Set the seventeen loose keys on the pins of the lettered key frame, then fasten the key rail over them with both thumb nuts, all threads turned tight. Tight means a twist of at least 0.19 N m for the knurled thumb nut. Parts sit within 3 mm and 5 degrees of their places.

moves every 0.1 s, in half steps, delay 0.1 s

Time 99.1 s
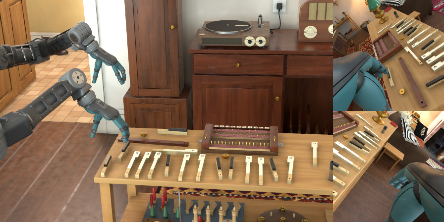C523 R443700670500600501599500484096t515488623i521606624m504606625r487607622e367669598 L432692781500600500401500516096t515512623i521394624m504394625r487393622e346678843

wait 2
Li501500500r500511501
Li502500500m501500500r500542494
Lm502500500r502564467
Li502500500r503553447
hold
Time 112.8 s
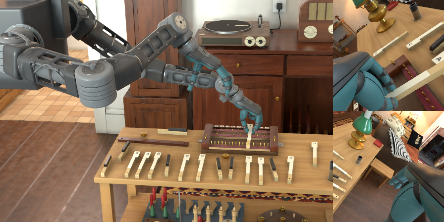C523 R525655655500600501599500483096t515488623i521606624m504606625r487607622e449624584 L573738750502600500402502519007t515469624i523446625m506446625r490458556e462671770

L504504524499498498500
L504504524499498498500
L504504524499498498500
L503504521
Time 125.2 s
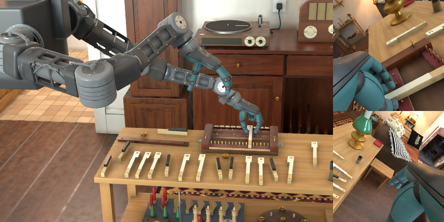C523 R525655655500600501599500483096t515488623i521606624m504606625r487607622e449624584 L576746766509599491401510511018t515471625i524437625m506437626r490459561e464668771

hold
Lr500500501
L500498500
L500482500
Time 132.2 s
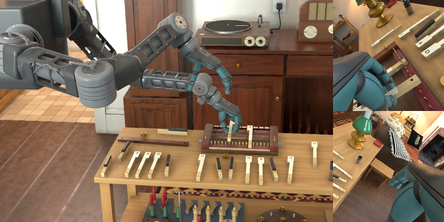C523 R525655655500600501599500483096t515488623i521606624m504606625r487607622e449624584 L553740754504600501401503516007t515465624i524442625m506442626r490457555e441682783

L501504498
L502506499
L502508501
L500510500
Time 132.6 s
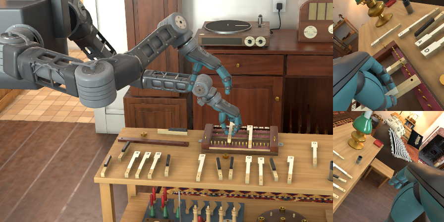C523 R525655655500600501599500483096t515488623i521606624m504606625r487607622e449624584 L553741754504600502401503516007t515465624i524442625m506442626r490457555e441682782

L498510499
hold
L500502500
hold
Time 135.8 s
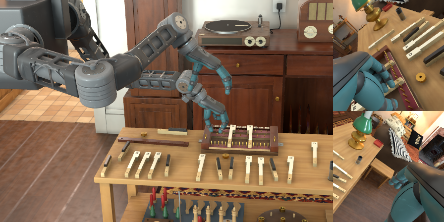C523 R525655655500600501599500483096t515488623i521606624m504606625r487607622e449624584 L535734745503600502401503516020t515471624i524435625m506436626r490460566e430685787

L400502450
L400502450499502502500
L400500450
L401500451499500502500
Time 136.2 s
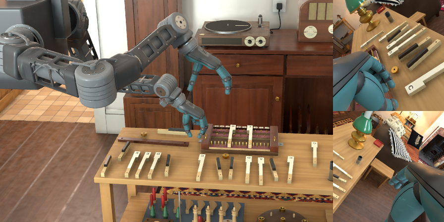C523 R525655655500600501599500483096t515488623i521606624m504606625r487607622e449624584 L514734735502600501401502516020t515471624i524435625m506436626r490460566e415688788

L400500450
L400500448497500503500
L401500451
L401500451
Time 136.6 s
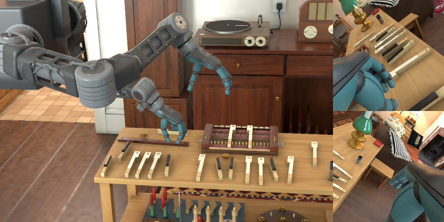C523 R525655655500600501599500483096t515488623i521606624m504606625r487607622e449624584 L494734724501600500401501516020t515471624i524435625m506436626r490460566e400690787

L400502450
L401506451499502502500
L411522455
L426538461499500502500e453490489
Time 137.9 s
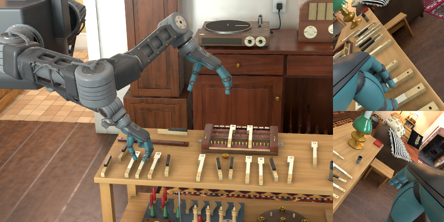C523 R525655655500600501599500483096t515488623i521606624m504606625r487607622e449624584 L464744710500600500401500517020t515471624i524435625m506436626r490460566e379687782

L498542499
L500538500t500494500i500504500m500506500
L500526500
L500512500i500504500m500506500
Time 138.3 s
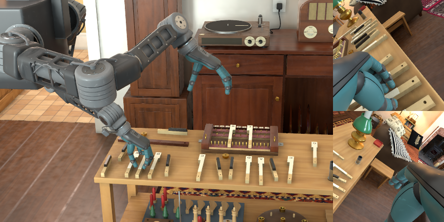C523 R525655655500600501599500483096t515488623i521606624m504606625r487607622e449624584 L464752710500600500402500517016t515468625i524437625m506438626r490460566e379688781

Lt500495500i500505500m500506499
Lt500500499m500501499
Li500505500
Lt501494498i499501499m500504498
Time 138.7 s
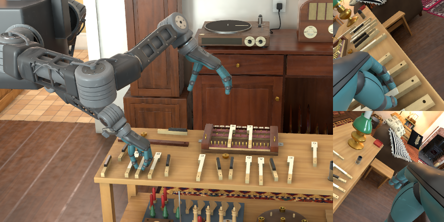C523 R525655655500600501599500483096t515488623i521606624m504606625r487607622e449624584 L464753710500600500402500517011t514467625i524441626m507441626r490460566e379688781

Lt502487497i499502499m499506498r500500498
Lt502482495i499504498m499508497r500500497
L500496500i499506498m499508497
L500480500i499507497r500500497
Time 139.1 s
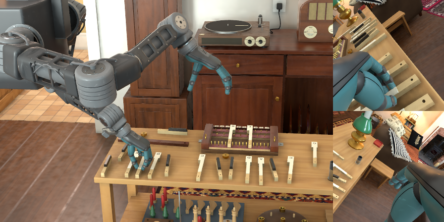C523 R525655655500600501599500483096t515488623i521606624m504606625r487607622e449624584 L464753710500600500402500517008t515465624i524441625m506442626r490460564e379688781

L504458501r500500497
L517432507m500509496
L534416513t501485495r500500497
L564430523e546510512
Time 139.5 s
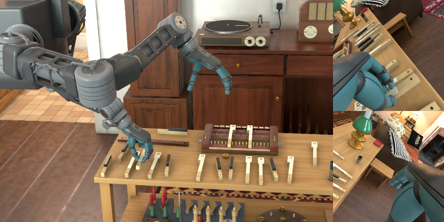C523 R525655655500600501599500483096t515488623i521606624m504606625r487607622e449624584 L466742711500600500402500517008t515465624i524441625m506442626r490460561e379687782

L587456532e567514512
L604478536501500498500i499506498r500499498e576514510
L607492539e577510506
L607500539e578506504
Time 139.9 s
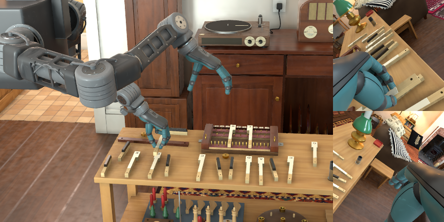C523 R525655655500600501599500483096t515488623i521606624m504606625r487607622e449624584 L484734717500600500402500517008t515465624i524441625m507442626r490459558e391690784

L607500539r500499499e576504504
L607500539e576500502
L609500540501498498500e577498500
L609500540r500499499
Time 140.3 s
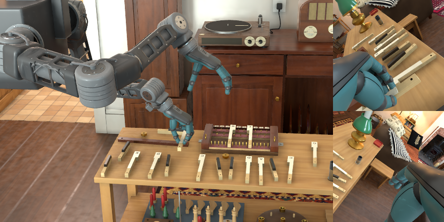C523 R525655655500600501599500483096t515488623i521606624m504606625r487607622e449624584 L507734725500600500402500517008t515465624i524441625m507442626r490458557e408691784

L607500539
L607500541
L607500541
L607498539501500498500
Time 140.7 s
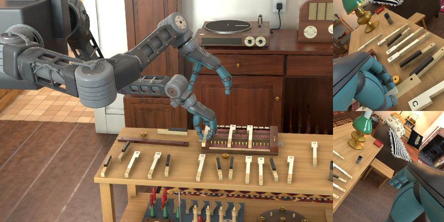C523 R525655655500600501599500483096t515488623i521606624m504606625r487607622e449624584 L529734734501600500401501517008t515465624i524441625m507442626r490457556e424689783

L607498539
L607500539
L607500539
L607498539501500496500
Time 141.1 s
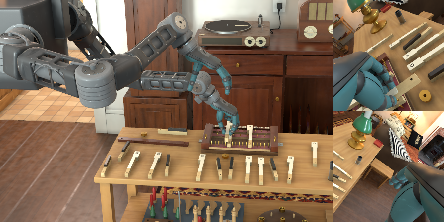C523 R525655655500600501599500483096t515488623i521606624m504606625r487607622e449624584 L552734742501600500401501517008t515465624i524441625m507442626r490457556e441684779

L606498539
L590502535
L573508528501498498500
L543522516
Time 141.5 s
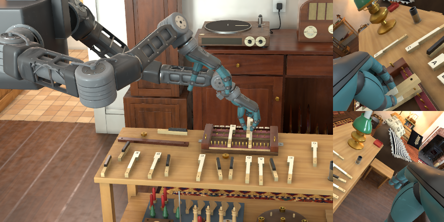C523 R526655655500600501599500483096t515488623i521606624m504606625r487607622e449624584 L572734749502600500401502517008t515465624i524441625m507442626r490457556e458674772

L517530507
L500524500
hold
Lt500485495m499510495
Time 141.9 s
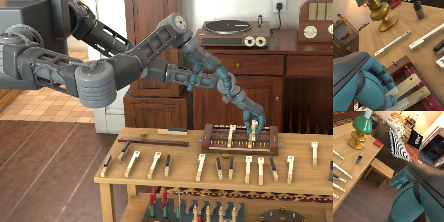C523 R525655655500600501599500483096t515488623i521606624m504606625r487607622e449624584 L576739750503600500401503516008t515465624i524441625m507442626r490457556e464669767

hold
hold
L501504496506504502500
L503508495510506501500
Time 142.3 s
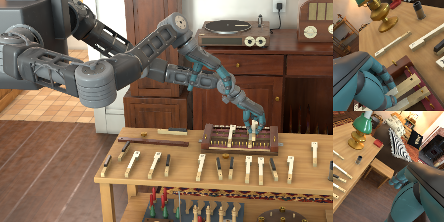C523 R525655655500600501599500483096t515488623i521606624m504606625r487607622e449624584 L576739750503600500401503516008t515465624i524441625m507442625r490457556e464669767

L503506495508504500500
L501506498
L500504500
L500504500
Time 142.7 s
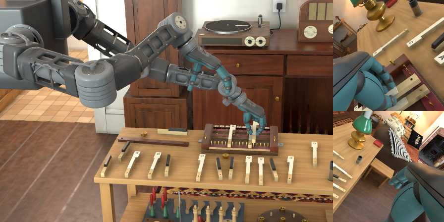C523 R525655655500600501599500483096t515488623i521606624m504606625r487607622e449624584 L576740750502600505402501519008t515465624i524441625m507442625r490457556e466668765

L500506500
L500508500
L501510498
L501512498
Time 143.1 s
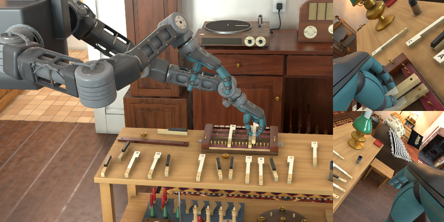C523 R525655655500600501599500483096t515488623i521606624m504606625r487607622e449624584 L576742749502600505402501519008t515465624i524442625m507442625r490457556e466668765

hold
hold
hold
L499502502498498501500
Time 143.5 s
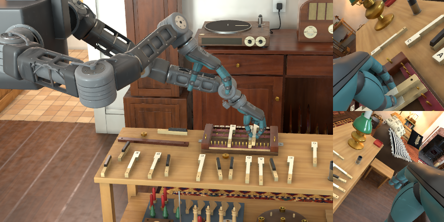C523 R525655655500600501599500483096t515488623i521606624m504606625r487607622e449624584 L576743749502600505402501519008t515465624i524442625m507442625r490457556e467667764

L499502504494496500500
L499502504489498501500
L499504504489498501500
L501506504491500502500
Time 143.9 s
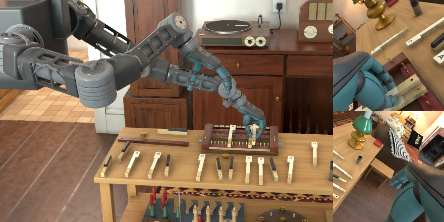C523 R525655655500600501599500483096t515488623i521606624m504606625r487607622e449624584 L576743750501600500402502518008t515465624i524442625m507442625r490457556e467667764

L499506502494500500500t500489497i499504499m499508496
Lt500496499i500501500m500503499
Lt500501500i500499500m500499500
Lt500503500i500496500m500497500
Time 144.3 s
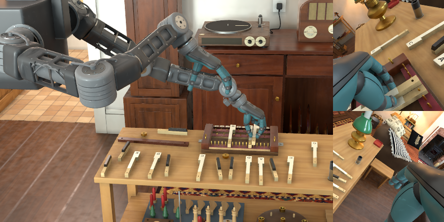C523 R525655655500600501599500483096t515488623i521606624m504606625r487607622e449624584 L576743750501600496402502517009t514466625i524441625m507442626r490457556e467666764

Lt500504500i500496500m500496500
hold
Li500500499
Li500501500
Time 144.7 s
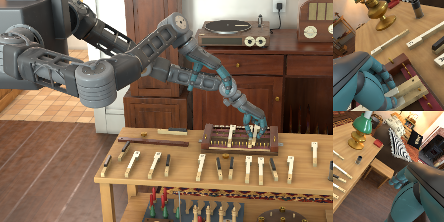C523 R526655655500600501599500483096t515488623i521606624m504606625r487607622e449624584 L576743750501600496401502517014t515467624i524438625m507438626r490457556e468666764

Lt500504501
Lt500505501
hold
Lt499506501
hold
Lt499510501i500496500m500495500r500501502
L496504501t500511500i500495500r500501505
Lr500503507
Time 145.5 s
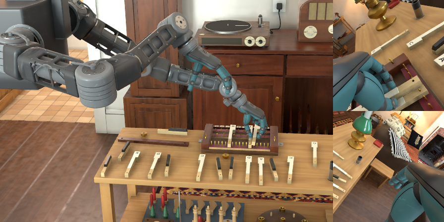C523 R526655655500600501599500483096t515488623i521606624m504606625r487607622e449624584 L577743750501600496401502517017t515470624i524438625m507437626r490457556e468666764

L496502501t500508500r500502506
L500494500t500498500i500499500r500501505
L502492501t500495500
L500494500r500500502
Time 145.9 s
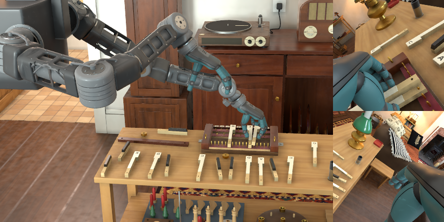C523 R525655655500600501599500483096t515488623i521606624m504606625r487607622e449624584 L576743750501600496402502517031t515480624i524433625m507433626r490460564e467666764

hold
Lr500500501
Lt500499500
hold
L500496500
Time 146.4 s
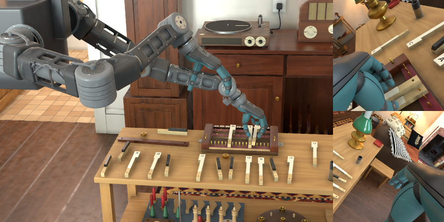C523 R525655655500600501599500483096t515488623i521606624m504606625r487607622e449624584 L576743750501600496402502517026t515474624i524433625m507433626r490460566e467667765

L500480500503498503500
L502466507507498504500t500495500i500504500m499506499
L510472538506498502500
L518490571i500504500m500506500
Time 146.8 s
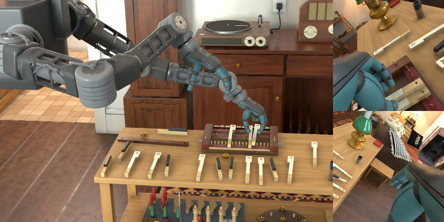C523 R525655655500600501599500483096t515488623i521606624m504606625r487607622e449624584 L576738751500600499401500516021t515472624i524435625m506435625r490460566e466667766

L521500582t500496500i500505500m500505500
L520500572502500501500t500496500
L513502551t500496500i500504500
L505502526t500496499i499501499m500502499r500500499
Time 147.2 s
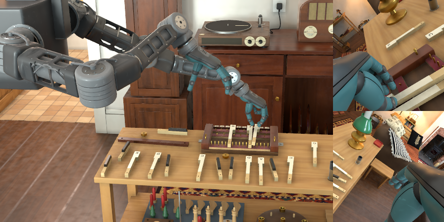C523 R525655655500600501599500483096t515488623i521606624m504606625r487607622e449624584 L580738766499600500401499516011t515467624i524440625m506441625r490460566e472659767

Lt500499500i500501500m500500501r499500500
Lt500496499i499502500m500502500r500500499
L500500500t501492497i499504499m500504498r500500498
Lt500501500i500500501m500500499r500500501
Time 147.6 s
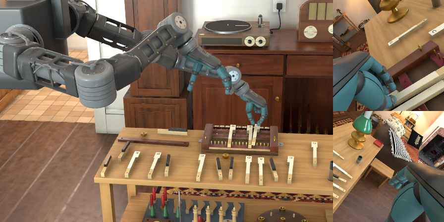C523 R525655655500600501599500483096t515488623i521606624m504606625r487607622e449624584 L580738768499600500401499516006t515463624i524442625m506443625r490460565e476653765

Li500499500m500498500r500500501
Li501498501
hold
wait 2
Le503494503
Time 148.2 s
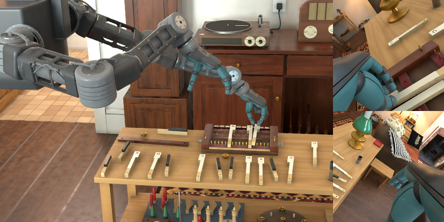C523 R525655655500600501599500483096t515488623i521606624m504606625r487607622e449624584 L580738768499600500401499516008t515465624i524442626m506442625r490460566e476653765

L499500496t500508501i500492500m500492501
L496502482499500502500t500509501i500490500m500490501
L491504458498500506500t500508500
L490502445500500508500
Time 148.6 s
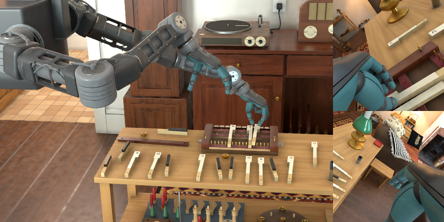C523 R525655655500600501599500483096t515488623i521606624m504606625r487607622e449624584 L580738767499600500401499516019t515470625i524436626m506436625r490460566e475654767

L490502444502500509500
L490502444500500506500
L491504448500500506500
L493512465
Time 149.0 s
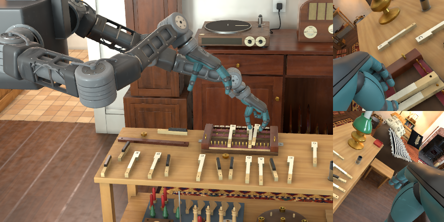C523 R525655655500600501599500483096t515488623i521606624m504606625r487607622e449624584 L578738756494600500401494516027t515474624i524432626m506432626r490460566e473657765

L498516483
L499520498
L498516499e524466457
L498512499e518470465
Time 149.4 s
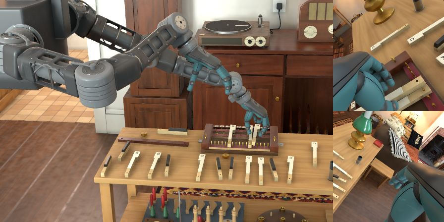C523 R525655655500600501599500483096t515488623i521606624m504606625r487607622e449624584 L577741751492600501402492516027t515474624i524432626m506432626r490460566e475656760

Le509486484
hold
hold
hold
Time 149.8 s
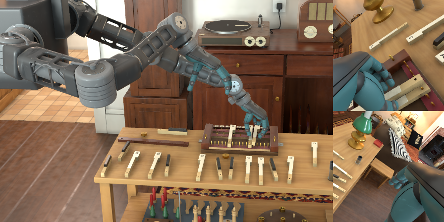C523 R525655655500600501599500483096t515488623i521606624m504606625r487607622e449624584 L577743751492600501402492516027t515474624i524432626m506432626r490460566e477652756

hold
L498502501e487522519
L491502502e474544536
L487502503499500502500e474540536
L489500501
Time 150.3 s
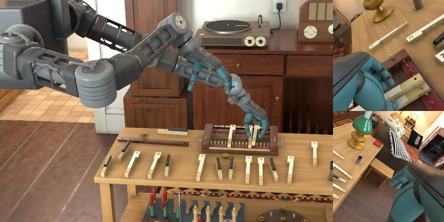C523 R526655655500600501599500483096t515488623i521606624m504606625r487607622e449624584 L576743751492600501402492516027t515474624i524432626m506432626r490460566e475656759

L494500498
L496500499
hold
hold
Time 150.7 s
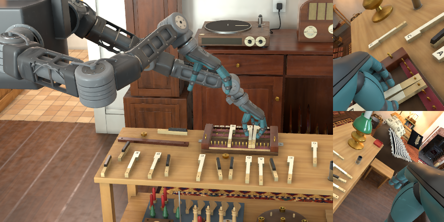C523 R525655655500600501599500483096t515488623i521606624m504606625r487607622e449624584 L574743751491600500402491516027t515474624i524432626m506432626r490460566e472660763

L504500499
L508498500
hold
hold
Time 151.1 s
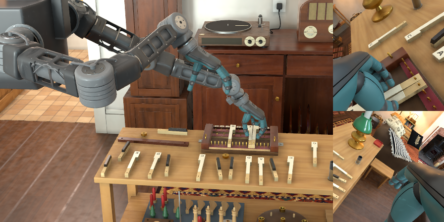C523 R525655655500600501599500483096t515488623i521606624m504606625r487607622e449624584 L575743751491600500402491516027t515474624i524432626m506432626r490460566e473659762

L500502500
hold
hold
L500502500500488500500
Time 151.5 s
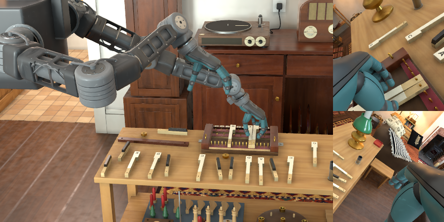C523 R525655655500600501599500483096t515488623i521606624m504606625r487607622e449624584 L575743751491600500402491516027t515474624i524432626m506432626r490460566e474658761

L498506499500478500500
L496506501500482500500
L494502500
hold
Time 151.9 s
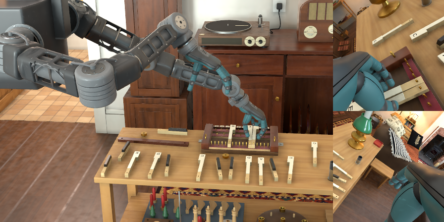C523 R525655655500600501599500483096t515488623i521606624m504606625r487607622e449624584 L575744751491600499401491506027t515474624i524432626m506432626r490460566e472660761

L496500501
hold
L498500501
hold
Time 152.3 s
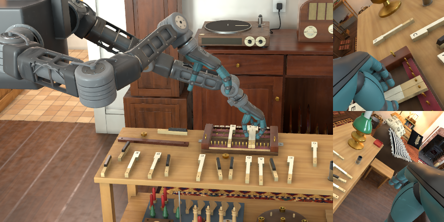C523 R525655655500600501599500483096t515488623i521606624m504606625r487607622e449624584 L574744751491600499401491505027t515474624i524432626m506432626r490460566e471662764

hold
L503500497
L507500498
hold
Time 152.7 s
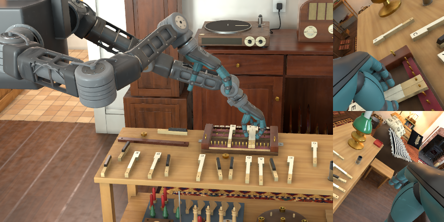C523 R525655655500600501599500483096t515488623i521606624m504606625r487607622e449624584 L574744751491600499401491505027t515474624i524432626m506432626r490460566e471661763

hold
hold
hold
hold
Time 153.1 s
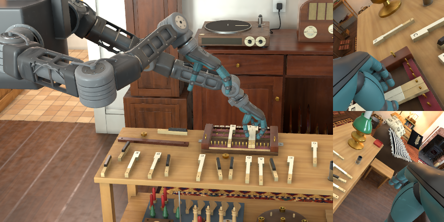C523 R525655655500600501599500483096t515488623i521606624m504606625r487607622e449624584 L575744751491600499401491505027t515474624i524432626m506432626r490460566e472660762

L501478498
L498458491i500501499m500501499
L490452460501502498500t500496499i499503499m500503498
L483460423501506496500t500497500i500503500m500503500
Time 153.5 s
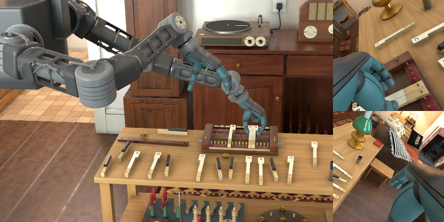C523 R525655655500600501599500483096t515488623i521606624m504606625r487607622e449624584 L575738750491600500400491505026t515474624i524433625m506432625r490460566e470662766

L477476394499508496500t500496500i500502500m500502500
L476490388499508496500t501492498i500503499m500504499r500500497
L475498386499508496500t500502500i500499500m500500501r500500501e494516469
L475500384499508496500t500498500i500502500m500502500r500500499e495512464
